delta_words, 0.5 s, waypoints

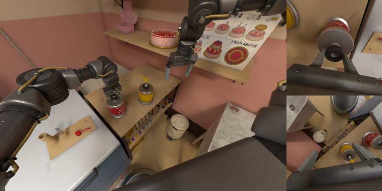R 178 294 423, 0 100 0, -96 0 -29, 110. L -218 517 481, -17 96 24, -81 0 -58, 53. Camera 708, 0 73 69, 100 0 0

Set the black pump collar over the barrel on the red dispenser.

R right 0 L down 10 close 8
